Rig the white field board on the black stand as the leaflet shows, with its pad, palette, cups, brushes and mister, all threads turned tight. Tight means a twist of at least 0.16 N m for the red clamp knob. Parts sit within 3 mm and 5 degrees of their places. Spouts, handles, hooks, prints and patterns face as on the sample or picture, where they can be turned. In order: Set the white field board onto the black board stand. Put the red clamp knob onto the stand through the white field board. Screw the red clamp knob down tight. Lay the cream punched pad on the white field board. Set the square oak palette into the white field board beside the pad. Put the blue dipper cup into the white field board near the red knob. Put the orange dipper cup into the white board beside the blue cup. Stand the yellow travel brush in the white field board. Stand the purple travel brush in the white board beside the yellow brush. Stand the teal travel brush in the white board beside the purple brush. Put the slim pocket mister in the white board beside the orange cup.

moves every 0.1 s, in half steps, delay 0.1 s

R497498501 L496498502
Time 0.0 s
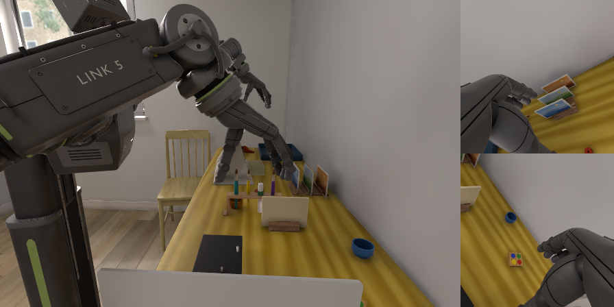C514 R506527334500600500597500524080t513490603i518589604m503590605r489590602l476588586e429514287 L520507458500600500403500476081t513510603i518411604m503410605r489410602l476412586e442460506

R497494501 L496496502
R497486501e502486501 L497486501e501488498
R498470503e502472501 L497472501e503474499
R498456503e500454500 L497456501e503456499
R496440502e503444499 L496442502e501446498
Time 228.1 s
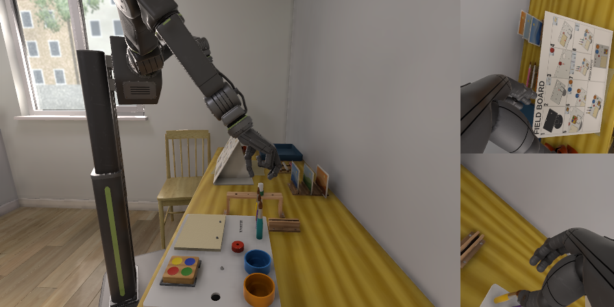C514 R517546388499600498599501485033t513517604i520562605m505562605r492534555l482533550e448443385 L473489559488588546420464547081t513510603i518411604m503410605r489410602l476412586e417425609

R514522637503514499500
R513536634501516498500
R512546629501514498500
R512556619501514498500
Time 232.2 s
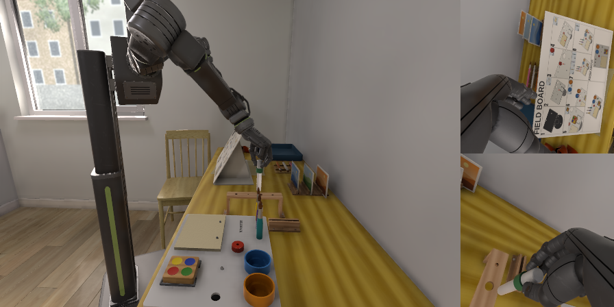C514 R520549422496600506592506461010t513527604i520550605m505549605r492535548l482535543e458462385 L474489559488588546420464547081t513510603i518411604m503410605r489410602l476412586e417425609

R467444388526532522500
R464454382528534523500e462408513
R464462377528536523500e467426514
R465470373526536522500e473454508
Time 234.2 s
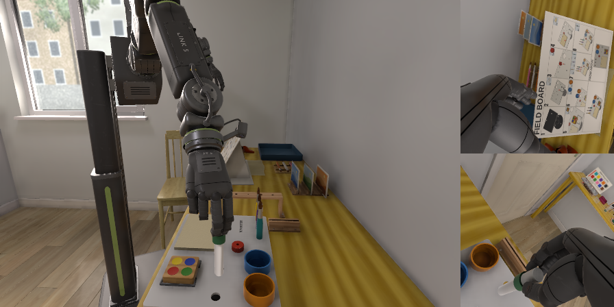C514 R492548329499600504524504403010t513527604i520550605m505549605r491535547l482535543e455445388 L474489559488588546420464547081t513510603i518411604m503410605r489410602l476412586e417425609

R493510486
hold
Rt501509498i498493498m501497499r500501499
hold
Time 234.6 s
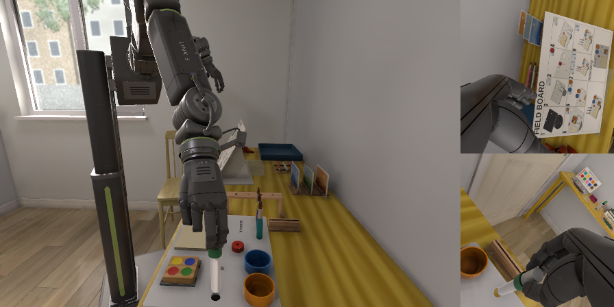C514 R491549326500600500520500402010t513527604i520550605m505549605r491535547l482535543e456448387 L473489559488588546420464547081t513510603i518411604m503410605r489410602l476412586e417425609

hold
R497502501
R497506498502500501500
R497510498503500502500
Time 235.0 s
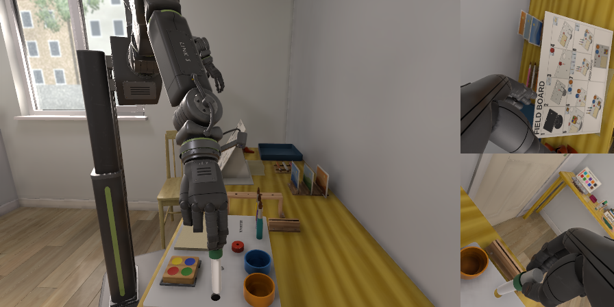C514 R491550326500600500520500402010t512527604i519550605m506549605r491536547l482535542e456449387 L473489559488588546420464547081t513510603i518411604m503410605r489410602l476412586e417425609

R497514498506500502500
R497514498
R496514499
R497516501
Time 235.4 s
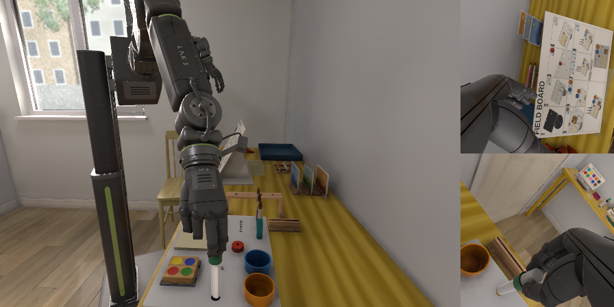C514 R491552325499600503520503402010t512527604i519550605m506549605r491536547l482535542e457451386 L473489559488588546420464547081t513510603i518411604m503410605r489410602l476412586e417425609

R497516501
R497516501
R496514502
hold
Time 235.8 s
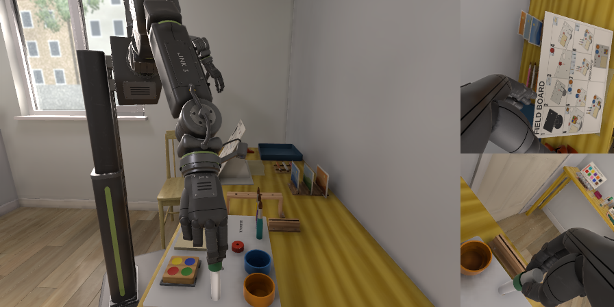C514 R491555325499600503520503402010t512527604i519550605m506549605r491536547l482535542e457454386 L473489559488588546420464547081t513510603i518411604m503410605r489410602l476412586e417425609

hold
Rt502510497
hold
hold
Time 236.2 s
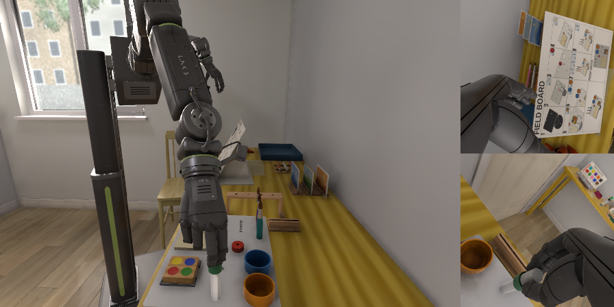C514 R491556325499600503520503402010t513527604i519550605m506549605r491536547l482535542e457455386 L473489559488588546420464547081t513510603i518411604m503410605r489410602l476412586e417425609

R497510501
R497522501
R499542502
R498556503
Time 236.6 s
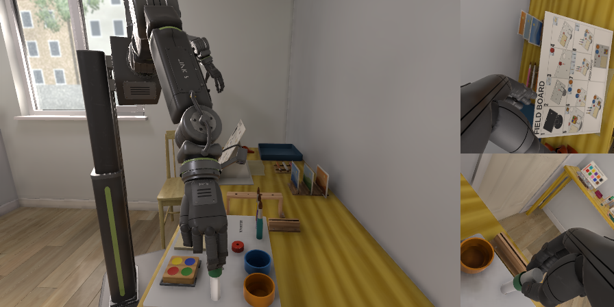C514 R491558325499600503520503402010t513527604i519550605m506549605r491536547l482535542e457456385 L473489559488588546420464547081t513510603i518411604m503410605r489410602l476412586e417425609

R497558501
R497552501t501508498i500495498m500497499
R497536501t500503500i500498500m500499500
R499522502t500499500i500501500m500501500
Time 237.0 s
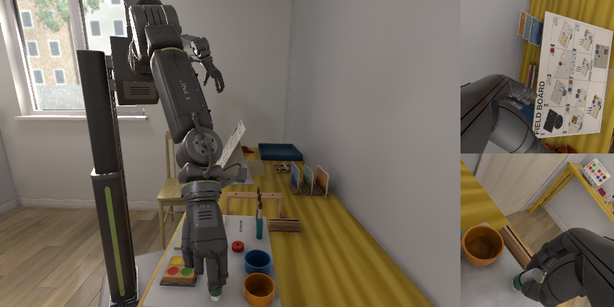C514 R491567325499600503520503402010t513527604i520550605m506549605r491536547l482535542e457464385 L473489559488588546420464547081t513510603i518411604m503410605r489410602l476412586e417425609

Rt500499500i499501500m500501500
R498504503t500498500i499502500m500502500
Rt500498500i500502500m500503500
Rt500495500i500506500m500508500r500499501l500499501
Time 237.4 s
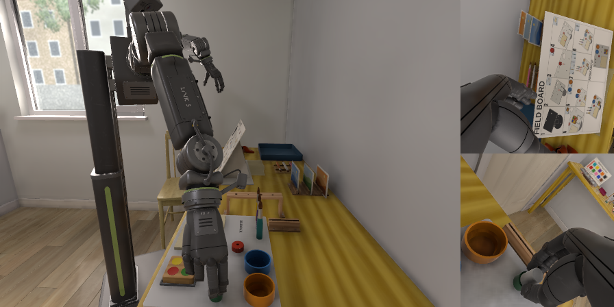C514 R491569325499600503520503402015t513524604i519553606m506551605r491536547l482535542e457467385 L473489559488588546420464547081t513510603i518411604m503410605r489410602l476412586e417425609

Rt500494500i500507500m500509500r500497503l501498502
R497498501t500496500i500505500m500506500r500500504l500499503
Rr500499503l501498504
Ri501501500r500500505l500499505
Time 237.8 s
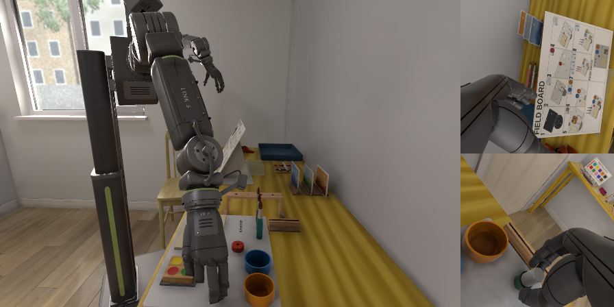C514 R491570325499600503520503402028t513519604i519559606m506560605r492534550l482534545e457468385 L473489559488588546420464547081t513510603i518411604m503410605r489410602l476412586e417425609

hold
Rr500500503
Rr500500502
R496490502l501500501
R497478505
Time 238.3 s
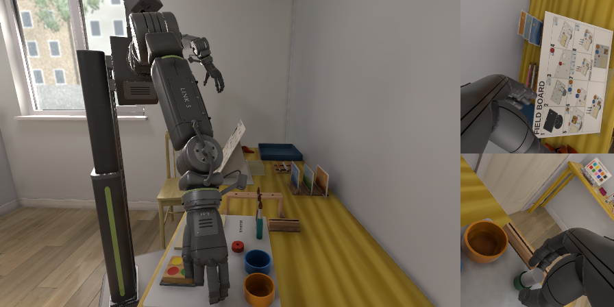C514 R491570325499600503520503402028t513519604i520560606m506560605r492534555l482533549e457468385 L473489559488588546420464547081t513510603i518411604m503410605r489410602l476412586e417425609

R498456513502500501500
R501434527502500504500
R504416548506502506500
R506404567508502506500
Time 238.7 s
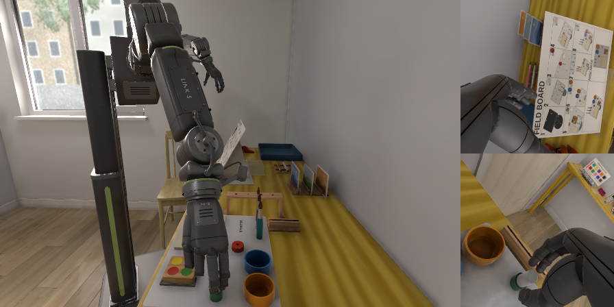C514 R492564326499600504520504402028t513519604i520560606m506560605r492534555l482533550e457462385 L473489559488588546420464547081t513510603i518411604m503410605r489410602l476412586e417425609

R507398579510504507500e500384529
R507394587512504508500
R509394590512504511500
R511394592513502509500
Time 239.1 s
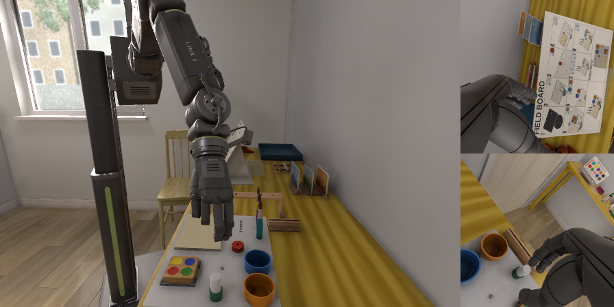C514 R493549337496600508518508402028t513519604i520560606m506560605r492534555l482533550e457444389 L473489559488588546420464547081t513510603i518411604m503410605r489410602l476412586e417425609

R510394593513502509500
R508394592513502509500
R508396595513504509500
R508400595512504511500
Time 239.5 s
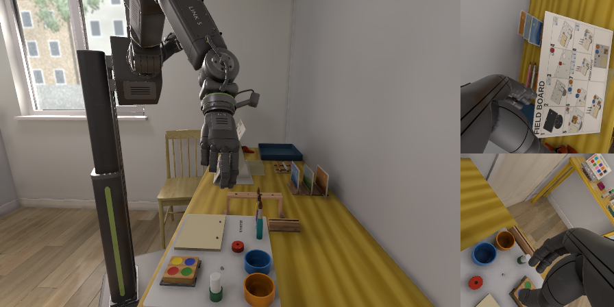C514 R495532351491599514516515402028t513519604i520560606m506560605r492534555l482533550e453428395 L473489559488588546420464547081t513510603i518411604m503410605r489410602l476412586e417425609

R510406596512504511500
R511414592513502509500
R507432575512502508500
R504450555
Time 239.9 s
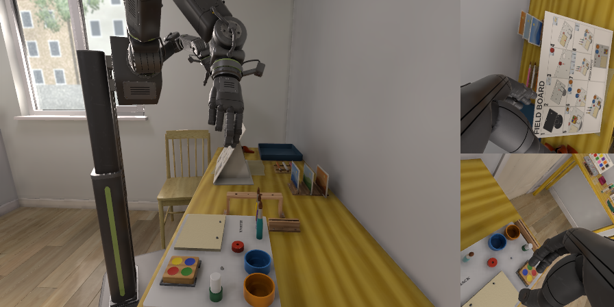C514 R497517366487597520513521403028t513519604i520560606m506560605r492534555l482533550e448417401 L473489559488588546420464547081t513510603i518411604m503410605r489410602l476412586e417425609

R501470534
hold
hold
hold
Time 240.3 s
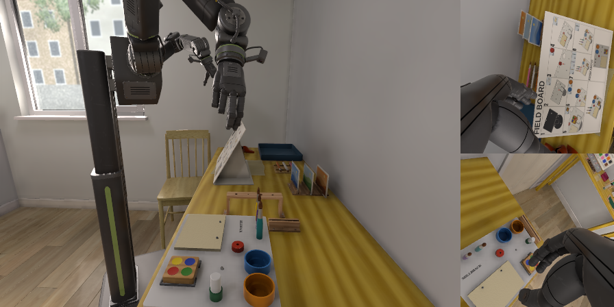C514 R498511373485596523511525404028t513519604i520560606m506560605r492534555l482533550e446414403 L473489559488588546420464547081t513510603i518411604m503410605r489410602l476412586e417425609

hold
hold
hold
hold
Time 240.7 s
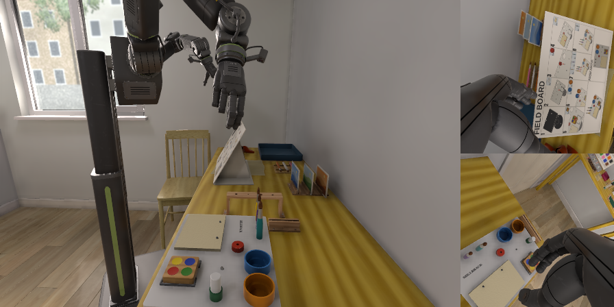C514 R498511374485596523511525404028t513519604i520560606m506560605r492534555l482533550e445414403 L473489559488588546420464547081t513510603i518411604m503410605r489410602l476412586e417425609

hold
hold
hold
hold
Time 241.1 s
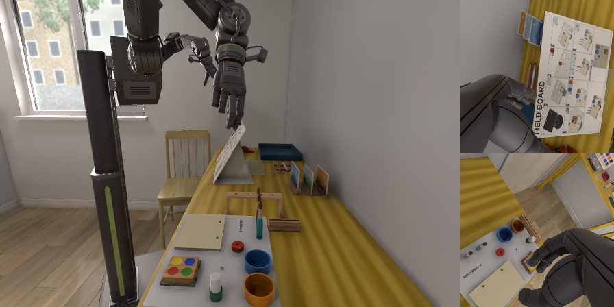C514 R498511374485596523511525404028t513519604i520560606m506560605r492534555l482533550e445414403 L473489559488588546420464547081t513510603i518411604m503410605r489410602l476412586e417425609

done
